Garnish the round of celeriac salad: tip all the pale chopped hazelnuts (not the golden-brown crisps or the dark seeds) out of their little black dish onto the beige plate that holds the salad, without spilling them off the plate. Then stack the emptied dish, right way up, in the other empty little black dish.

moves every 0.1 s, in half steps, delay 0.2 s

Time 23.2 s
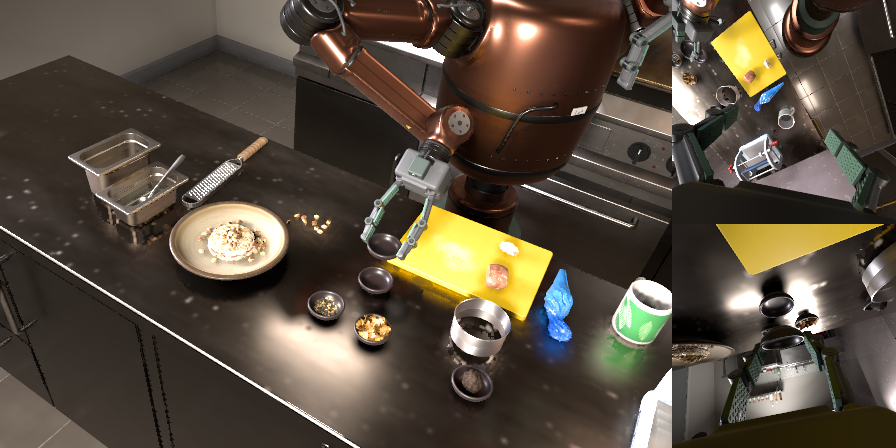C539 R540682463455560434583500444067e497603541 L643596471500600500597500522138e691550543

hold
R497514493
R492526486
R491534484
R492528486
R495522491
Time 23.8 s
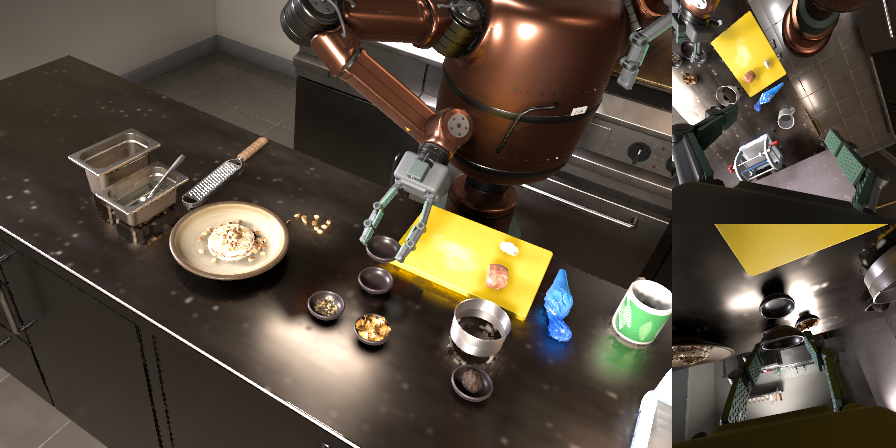C539 R539685461455560434583500444067e498605539 L643596471500600500597500522138e691550543

R497518495
R499516496
R500518498
R500522498
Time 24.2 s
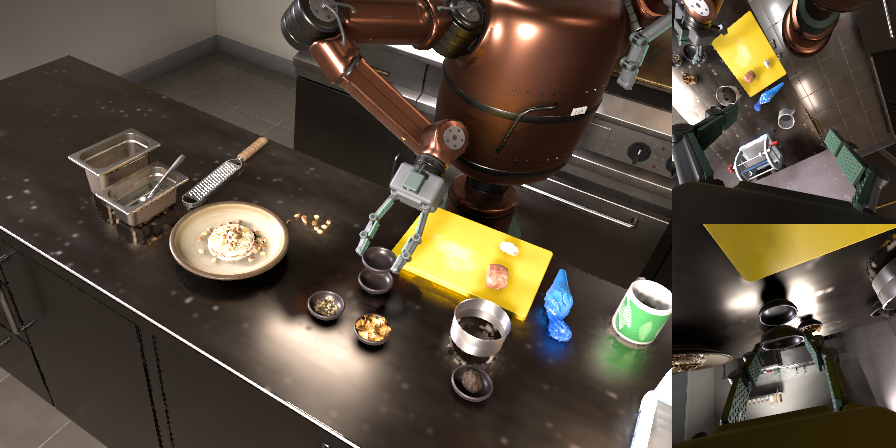C539 R538689460455560434583500444067e498606538 L643596471500600500597500522138e691550543

R498526498
R498530498
R500530500
R502526500
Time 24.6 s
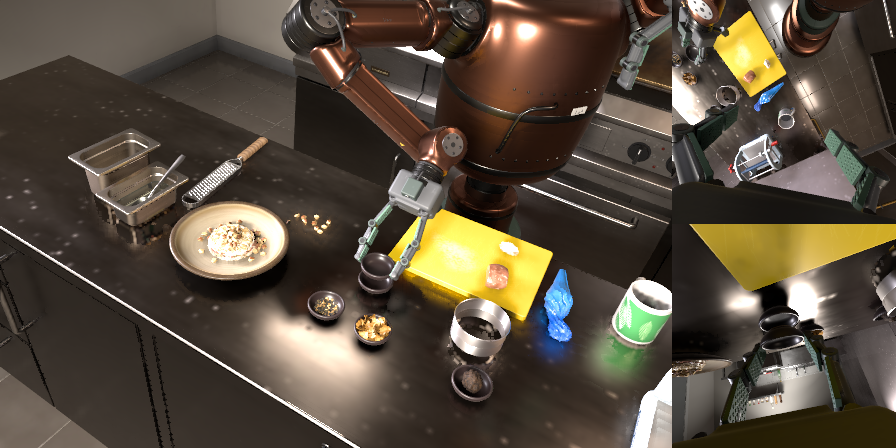C539 R538693459455560434583500444067e499609536 L643596471500600500597500522138e691550543

R500518502
hold
hold
hold
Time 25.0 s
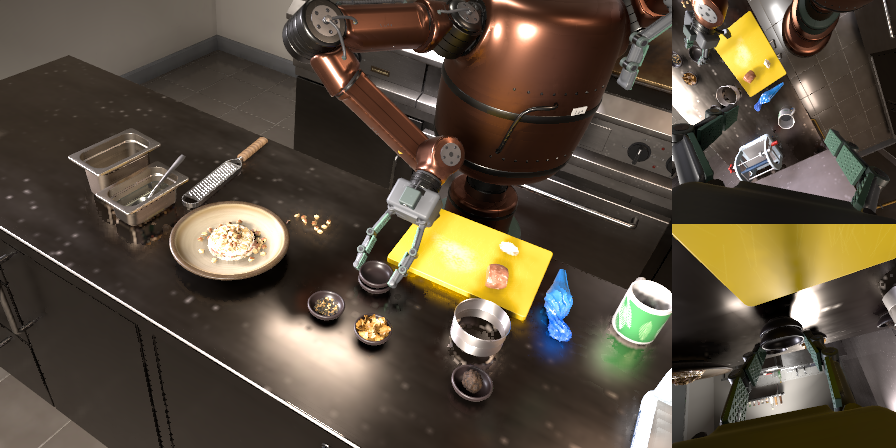C539 R538697459455560434583500444067e499611535 L643596471500600500597500522138e691550543

R502500500
hold
R502500500500500500523
hold
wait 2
